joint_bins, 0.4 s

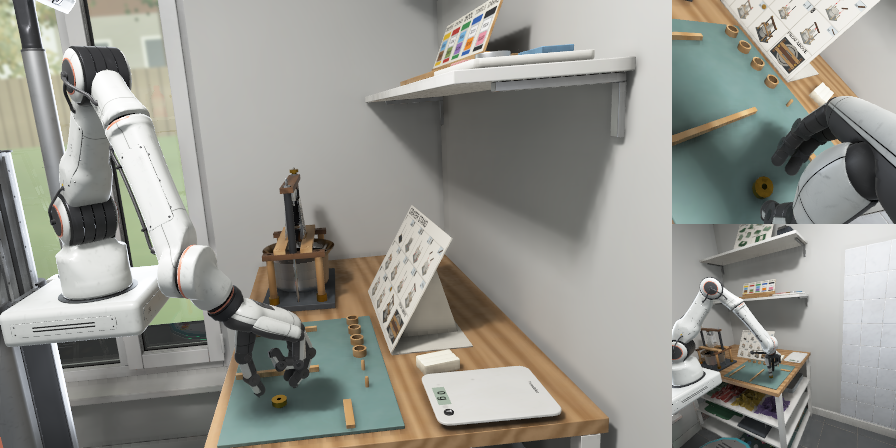R joints 49 32 117 50 49 -141, 476 -261 67, 0 3 -100, 89 46 1, 44, tips 21 34 176, 34 99 178, 9 99 178, -14 57 94, -30 55 85. Torso joints 586. Base. Camera 589 -1141 554, 3 98 -21, 100 -5 -8

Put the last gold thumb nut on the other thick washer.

127 128 129 129 127 127 82 128 128 128 128 128 128 128 128 128 128 128 128 128 128 128 128 128 128 128
